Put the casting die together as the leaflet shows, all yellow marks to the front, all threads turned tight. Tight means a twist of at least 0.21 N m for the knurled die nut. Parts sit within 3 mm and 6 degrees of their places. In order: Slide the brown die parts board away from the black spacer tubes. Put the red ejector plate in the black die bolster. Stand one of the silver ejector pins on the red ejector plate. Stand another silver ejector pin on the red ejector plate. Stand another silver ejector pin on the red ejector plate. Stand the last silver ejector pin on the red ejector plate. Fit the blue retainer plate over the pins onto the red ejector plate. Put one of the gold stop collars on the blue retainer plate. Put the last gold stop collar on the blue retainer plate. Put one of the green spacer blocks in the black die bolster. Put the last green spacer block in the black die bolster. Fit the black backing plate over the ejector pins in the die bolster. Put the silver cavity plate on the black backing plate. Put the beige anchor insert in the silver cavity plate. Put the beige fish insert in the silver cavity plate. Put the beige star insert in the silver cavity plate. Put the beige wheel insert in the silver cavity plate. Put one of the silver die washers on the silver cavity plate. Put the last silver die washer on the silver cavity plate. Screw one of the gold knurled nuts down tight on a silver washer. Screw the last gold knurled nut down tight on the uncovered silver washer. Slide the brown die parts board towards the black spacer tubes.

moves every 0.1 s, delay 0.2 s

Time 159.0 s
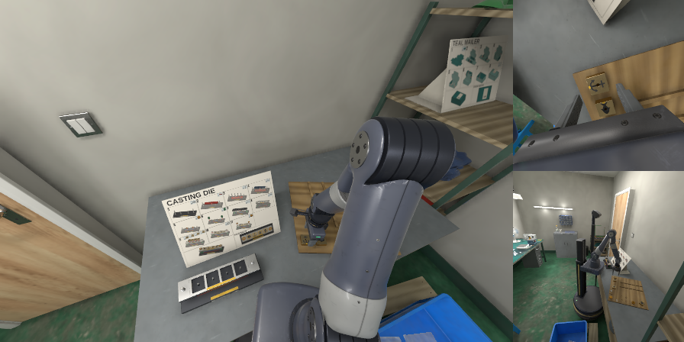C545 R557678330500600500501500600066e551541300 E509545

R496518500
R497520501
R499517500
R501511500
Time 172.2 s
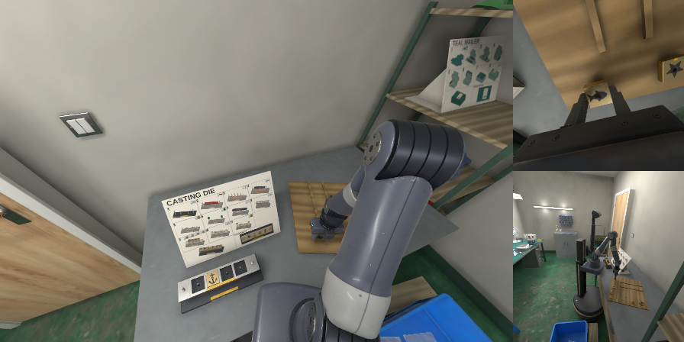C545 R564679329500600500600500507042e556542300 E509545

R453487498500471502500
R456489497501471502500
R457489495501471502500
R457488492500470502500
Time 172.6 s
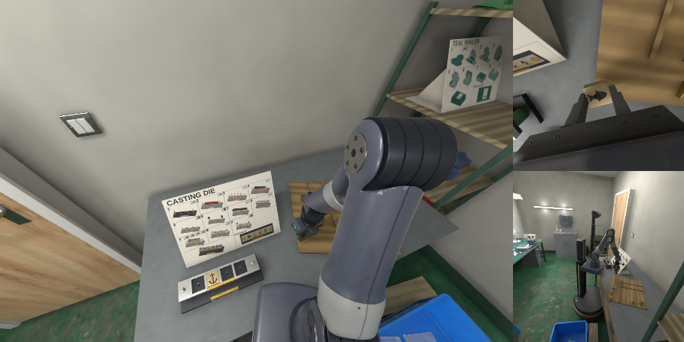C545 R544674328498600501588501547042e545537294 E509545

R457488490500470502500
R457488487500470502500
R459489484500471502500
R460489481499470502500
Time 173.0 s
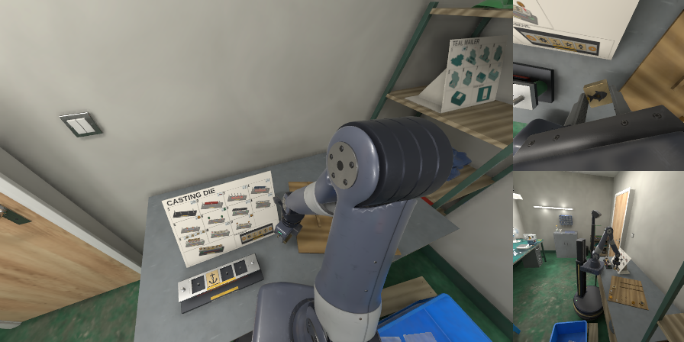C545 R526669324497600500559502581042e537535287 E509545

R462489479499470502500
R463488476499470502500
R465489474499471502500
R465490472499470502500
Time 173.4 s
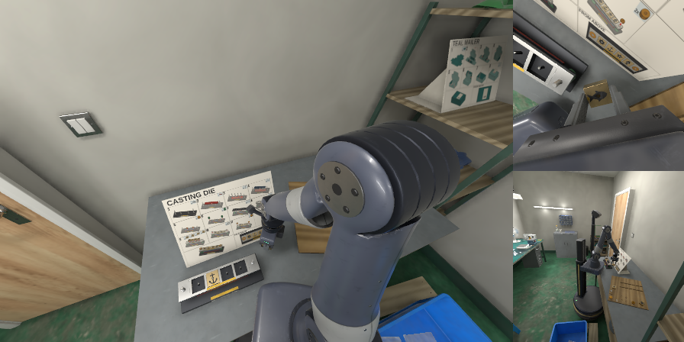C545 R509664315495600497518504598042e531533279 E509545

R465492471498470502500
R465498472498474501500
R468505473499480501500
R479513482499488501500
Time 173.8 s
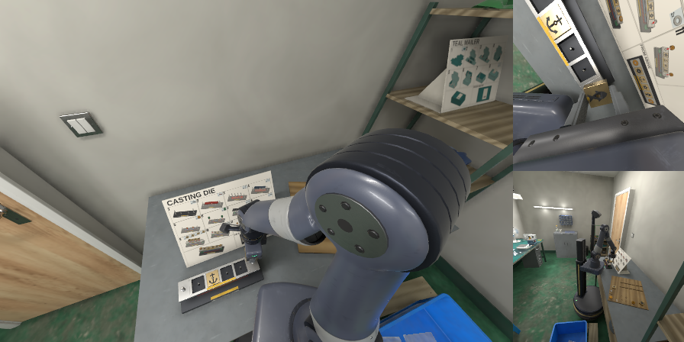C545 R493661303496600493475506597042e527532273 E509545

R491518493
R498514500
R501507500
hold
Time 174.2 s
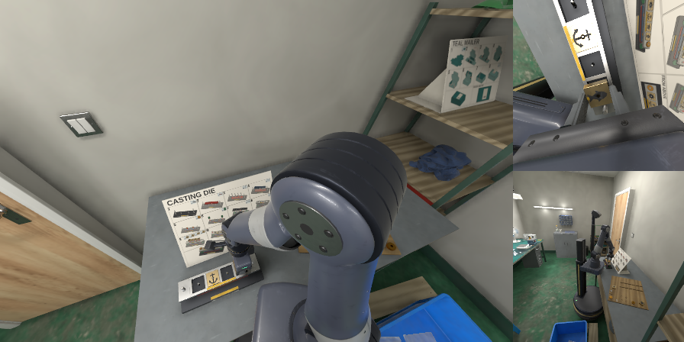C545 R488668298497600491465507593042e519535276 E509545

hold
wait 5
R502502500500500502500
R502504500
R502504500499500502500
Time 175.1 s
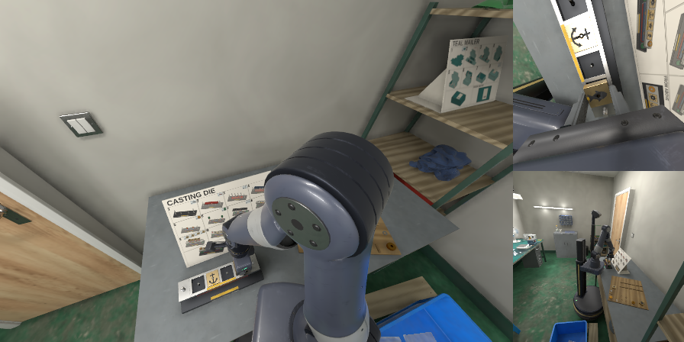C545 R488668298496600491465507593042e519535277 E509545

R500503499
R500502498
hold
R502500500
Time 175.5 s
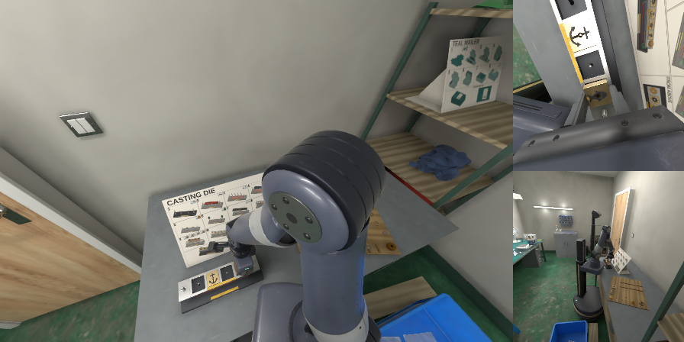C545 R488670298494599491465507593042e518536279 E509545

R503500502
R502500503501500499500
R502501502502500499500
R502503502506500498500
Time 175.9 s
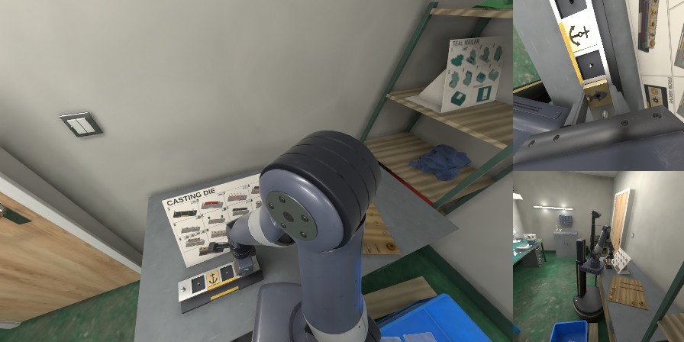C545 R488671298494599490465507593042e518536279 E509545

R501504500508500496500
R501504500505500497500
R501504499
hold
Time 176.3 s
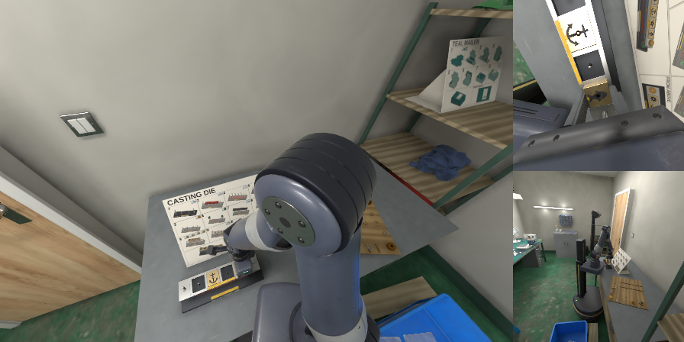C545 R488672299498600498465501594042e515536278 E509545

hold
R501502499500500500510
R501502499500500500508
hold
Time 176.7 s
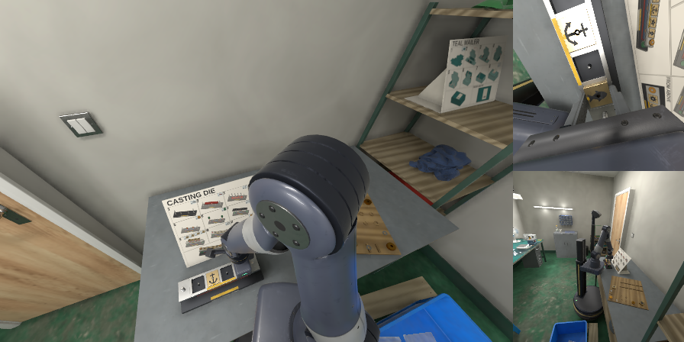C545 R488673298498600499465500594042e515536278 E509545

hold
hold
hold
R507485502500500500504
R516471507
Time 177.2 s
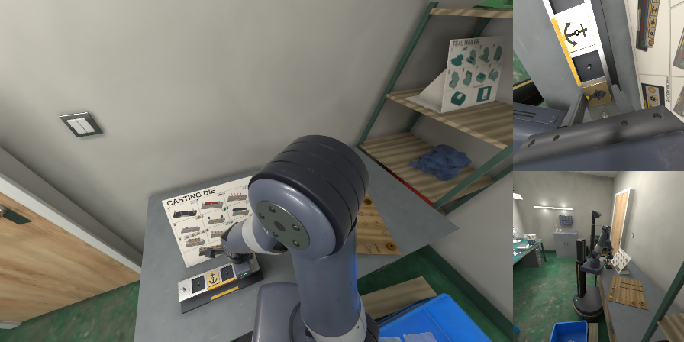C545 R488673298498600499465500594050e515536278 E509545

R535475518500502500500
R552489527500504500500
R561498532500506500500
R564502532500507499500
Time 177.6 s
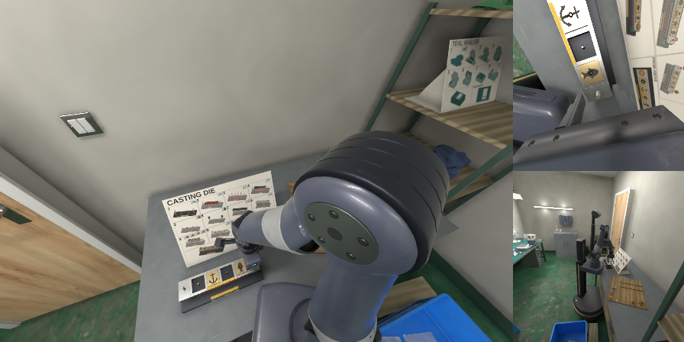C545 R501664306498600499468500595054e529532274 E509545

R564505529501507499500
R566505527501506499500
R568505524501506498500
R567506521501507498500
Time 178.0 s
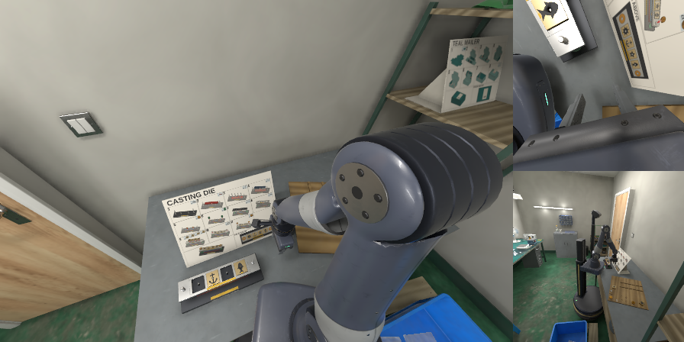C545 R529665318497600499477500597054e539532280 E509545

R569506517500507499500
R570505514500507499500
R570505511500506498500
R571506508500506498500
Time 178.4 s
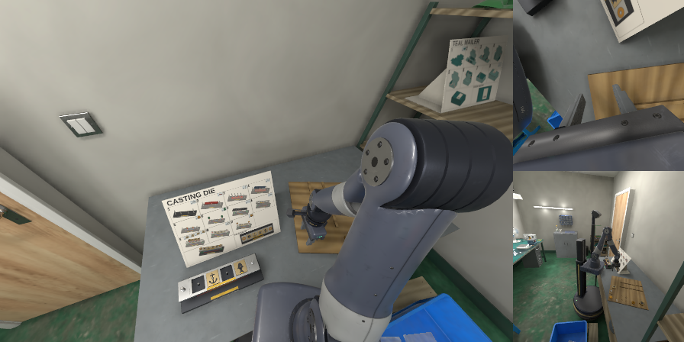C545 R558668326498600500488500599054e551535287 E509545

R571506505500507498500
R571506502500507498500
R565508500500505499500
R558511500501504499500
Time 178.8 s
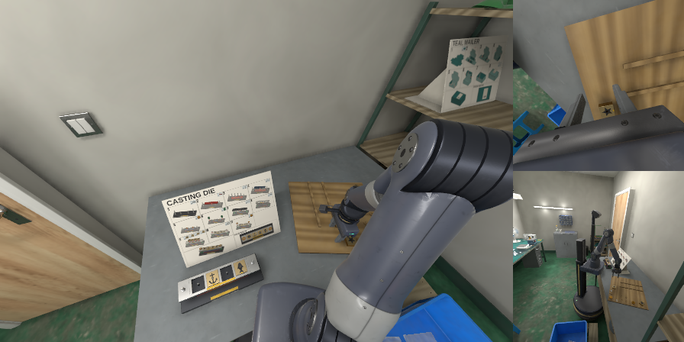C545 R588670329499600499497501600054e566539292 E509545

R538516500
R518518500
R506512501
hold
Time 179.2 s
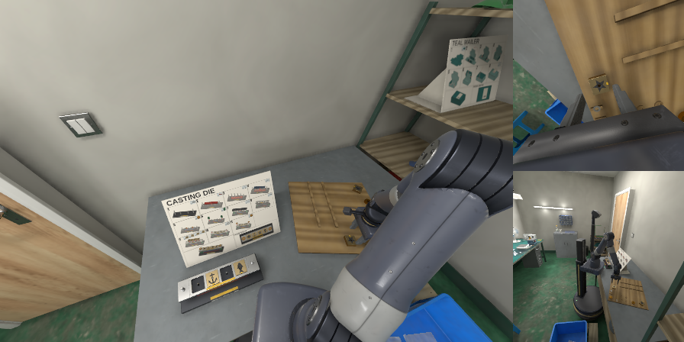C545 R605676329499600500501500600054e577545295 E509545

hold
R499500499
R499503499
R499516499
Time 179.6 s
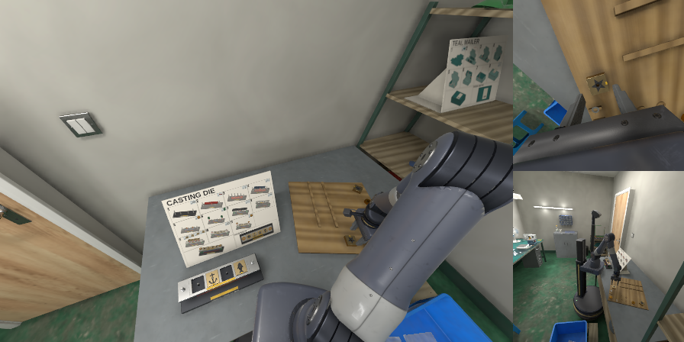C545 R605678329500600500501500600054e578546296 E509545

R498529499499500499500
R498526499
R499514500
hold
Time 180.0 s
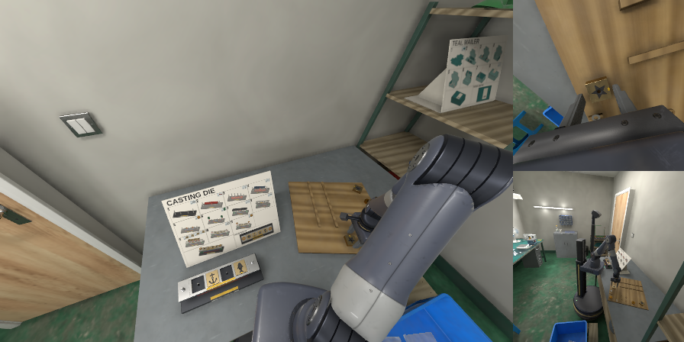C545 R604687329500600499501501600054e582551302 E509545

R500501499
hold
hold
hold
hold
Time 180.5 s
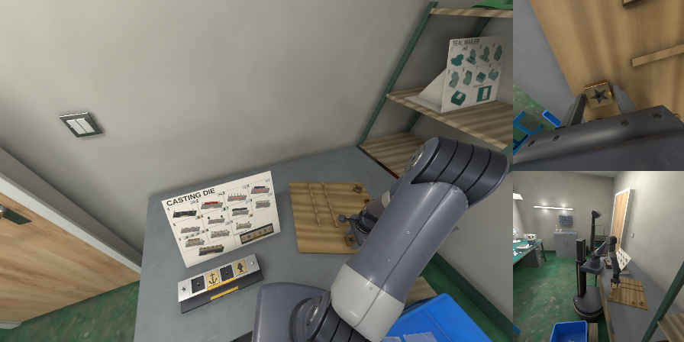C545 R604688329501600499501501600054e582552303 E509545

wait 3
R499499500500500500460
R499499500500500500460
R500500499500500500460
R500500499500500500460
R500500499500500500490
R500500499500500500490
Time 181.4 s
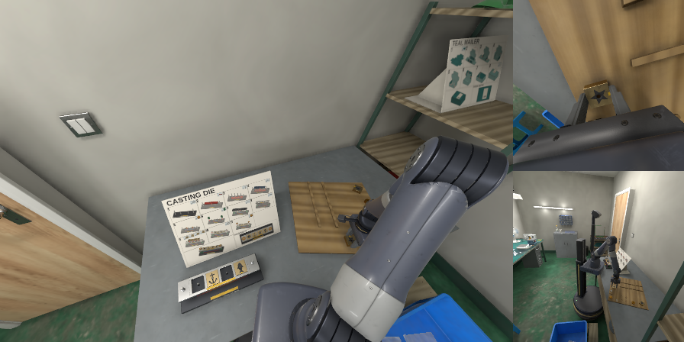C545 R604688329501600499501501600042e582552302 E509545

R500500499500500500490
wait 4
R496484500
R489469499500502500500
R469467498500511500500
R449475497500521501500
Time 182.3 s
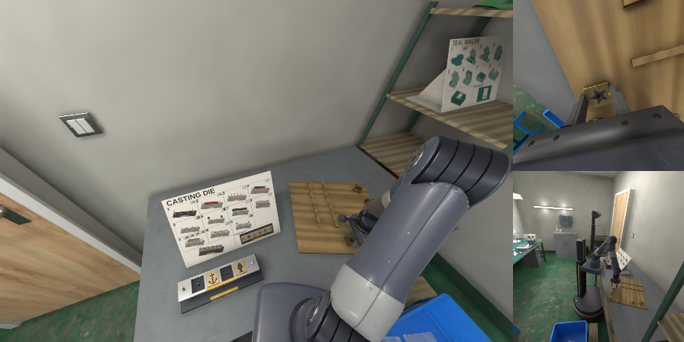C545 R603683329501600499501501600042e578547299 E509545

R439481497500531501500
R436487496500538502500
R436490495500540502500
R437490494500541502500
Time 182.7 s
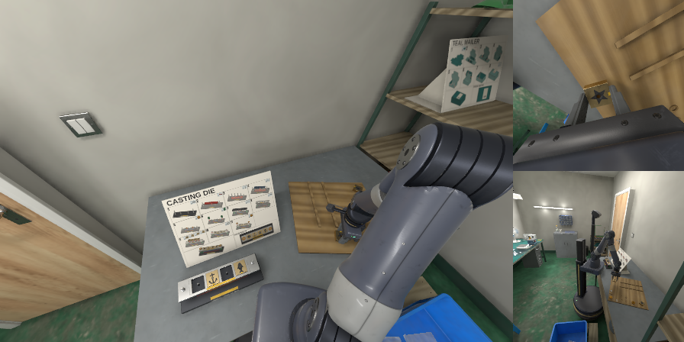C545 R582673328500600499537501593042e562539293 E509545

R437490492500542503500
R438491489500541503500
R439491487501540502500
R440490486501540502500
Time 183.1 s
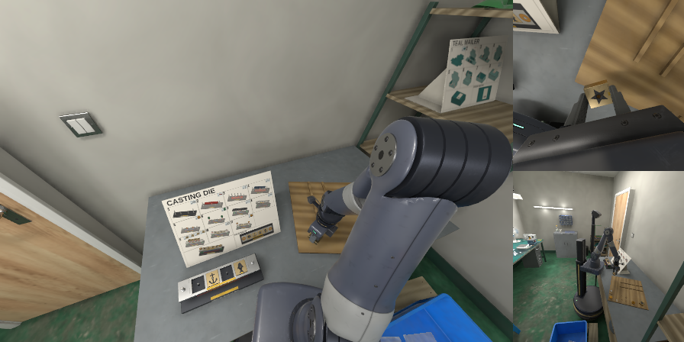C545 R554669324498600500584502554042e548534287 E509545

R442490485501539503500
R446491484501537502500
R449492483501536502500
R449492482501535502500
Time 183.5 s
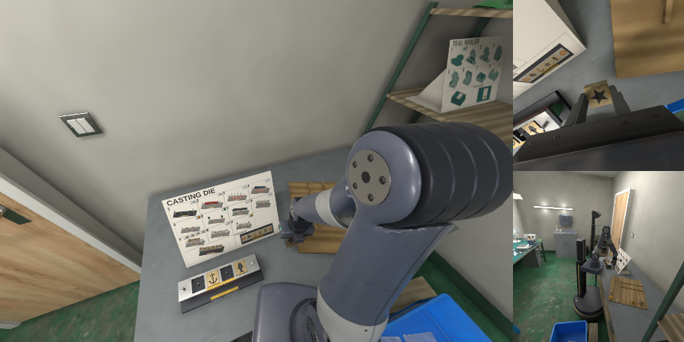C545 R529666318497600504600503499042e538531278 E509545

R450492480501535502500
R453492479501534501500
R452491478501535501500
R452492476501535501500
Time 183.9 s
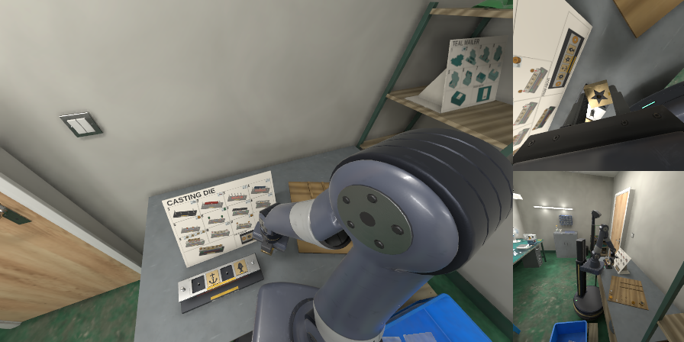C545 R508663310499600507585505448042e531531271 E509545

R450494474501536501500
R452500474500530501500
R456507476500521501500
R469514484500512501500
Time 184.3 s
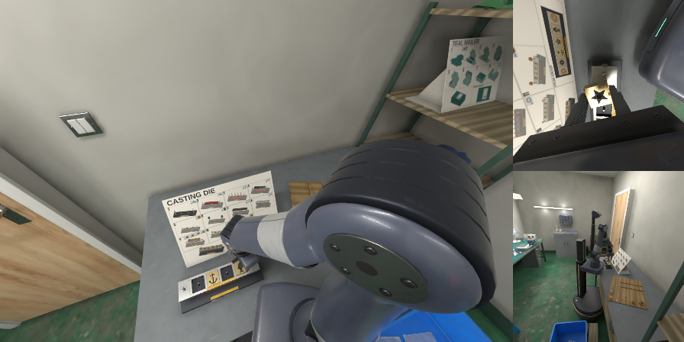C545 R487660299503600509549506413042e523532268 E509545

R486519493
R496516498
R500508500
R501503500
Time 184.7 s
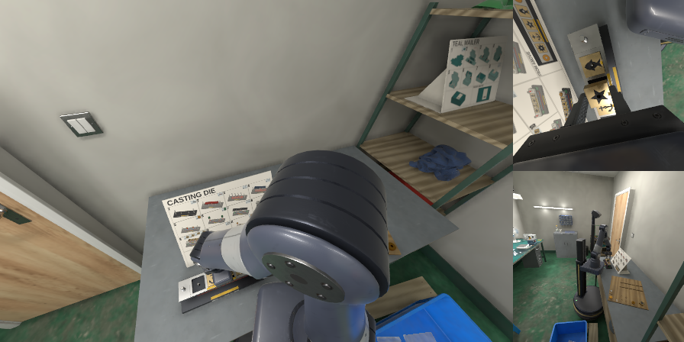C545 R476667294504600508535506407042e512536270 E509545

hold
hold
hold
hold
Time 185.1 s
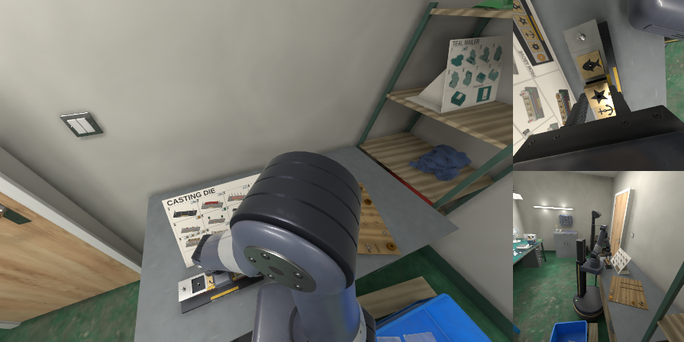C545 R476668294503600508535507407042e511536270 E509545

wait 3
R502501501501501498500
R503503502502501497500
R502504501501500498500
R502503500500500499500
R502501501
R502500501
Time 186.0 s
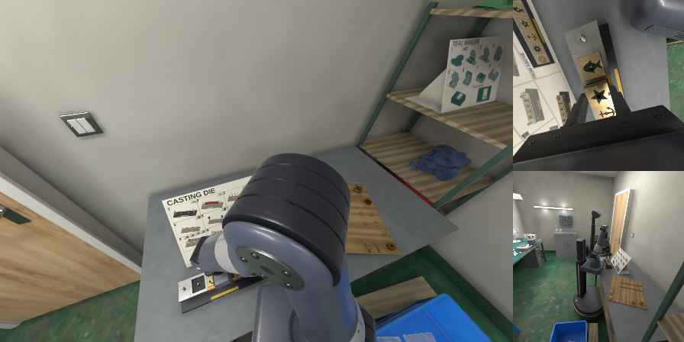C545 R477670294507599510535507407042e509537271 E509545

R501501500
R500501498
R500502497499500500500
R500501497498500501500
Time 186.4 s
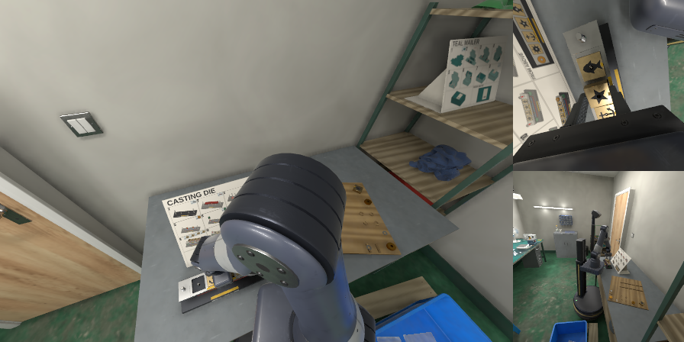C545 R476670294507599510535507406042e508537271 E509545

R501502500495500502500
R501503501493500504500
R501504501495500503500
R502504501498500501500
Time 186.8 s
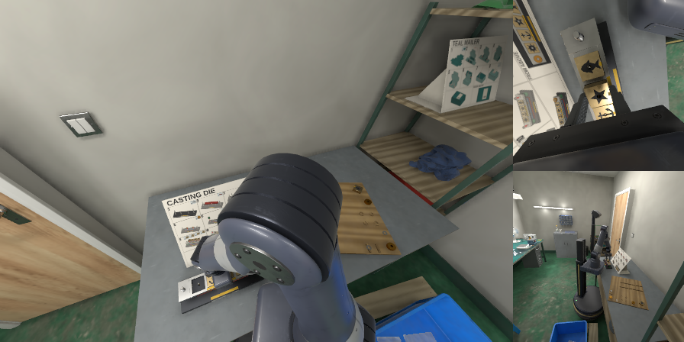C545 R476671294505600504535502406042e508538274 E509545

hold
hold
R501501501500500500510
R501501500500500500508
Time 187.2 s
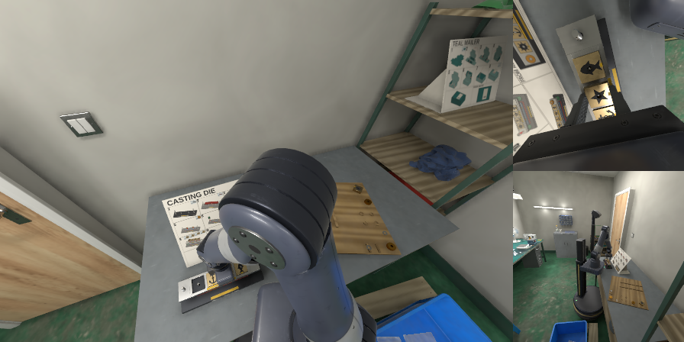C545 R477673294503600501535500406042e508538275 E509545

hold
hold
hold
hold
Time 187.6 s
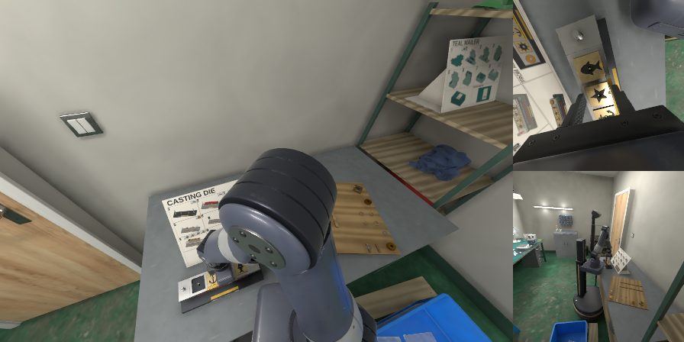C545 R476673294503600501535500406050e508538275 E509545

R510488504
R521477509
R540481518500499500500
R556493525500497499500
R563499529501495499500
R564501529501494499500
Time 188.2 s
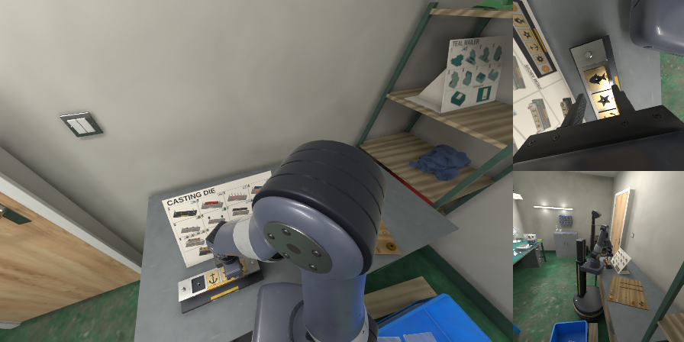C545 R489666300503600501536500407050e521533274 E509545

R563502529501494498500
R563502531501493498500
R563502532501493498500
R563502532501493498500
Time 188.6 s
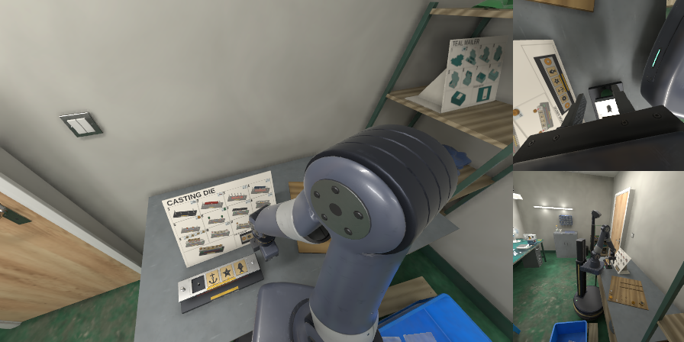C545 R516667313503600502544500410050e533532280 E509545

R562502533501493498500
R562502535501493498500
R562502537501493498500
R561502537501493499500
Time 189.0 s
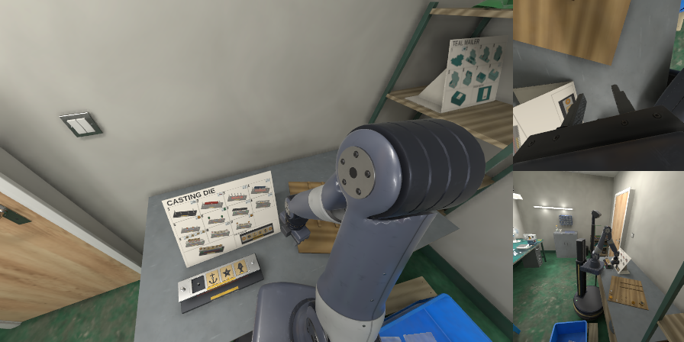C545 R542668327504600502553500415050e544534288 E509545

R560502537501493499500
R559502538501493498500
R559502539501493498500
R556502539501494498500
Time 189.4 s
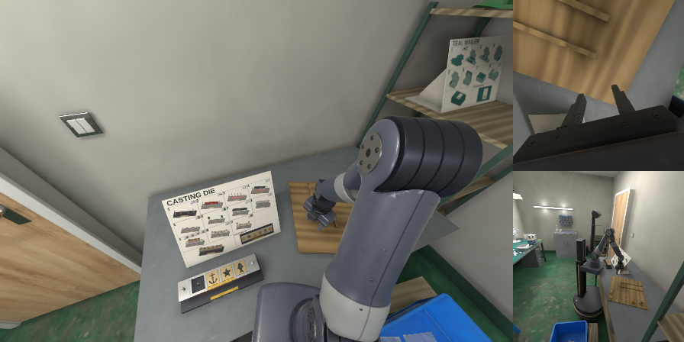C545 R568669343505600504561500421050e556540297 E509545

R557502541501494498500
R556502542501493499500
R555502542501493499500
R554502542501493499500
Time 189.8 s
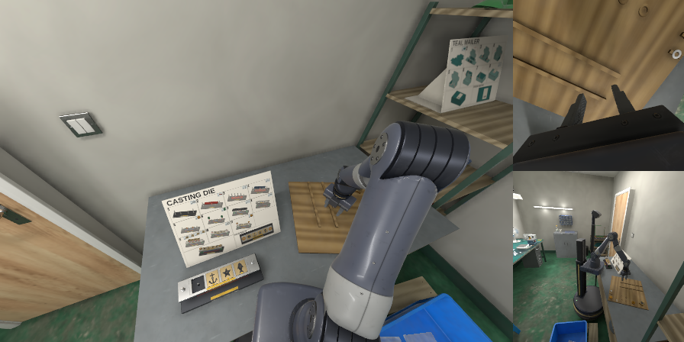C545 R593669361506600505569500427050e568549307 E509545

R554501544501493499500
R551501543501494499500
R551502544502494498500
R549503543502494498500
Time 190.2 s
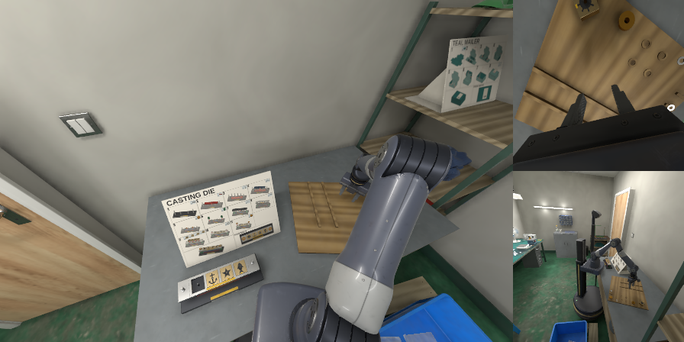C545 R616670380506600507576500435050e580565317 E509545

R542504537501496499500
R534506530
R526509524501499500500
R514514514
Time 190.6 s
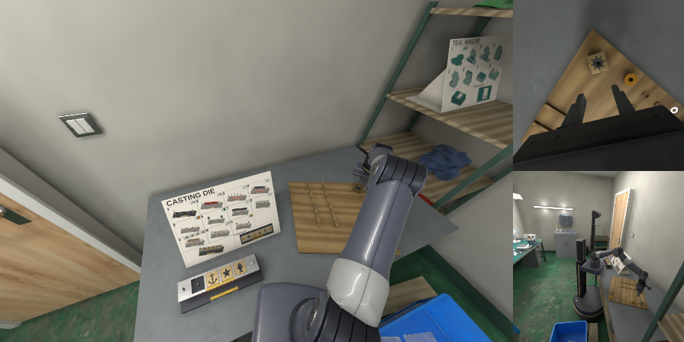C545 R636672397506600508580500440050e590588326 E509545

R506514505
hold
R500501500
hold
